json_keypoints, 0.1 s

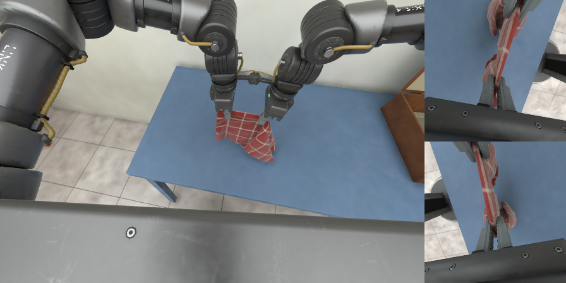R 474 -145 237, 2 15 -99, 99 -14 0, 8. L 491 -31 238, -1 -15 -99, -99 13 -1, 8. Base. Head 3 60. Camera 117 4 696, 50 3 -87, 5 -100 0
{"right": {"points": [471.6, -163.0, 356.1, 459.7, -142.7, 237.6, 487.7, -146.6, 237.4]}, "left": {"points": [493.2, -13.5, 356.3, 477.5, -29.6, 237.6, 505.4, -33.3, 237.8]}, "base": [0.0, 0.0, 0.000], "head": [0.051, 1.048]}

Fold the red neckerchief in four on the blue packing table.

{"right": {"points": [474.3, -140.0, 342.9, 463.8, -119.7, 224.3, 489.5, -123.4, 224.3]}, "left": {"points": [496.0, 10.4, 343.2, 481.7, -5.7, 224.5, 507.0, -9.1, 224.6]}, "base": [-0.1, 0.0, 0.000]}
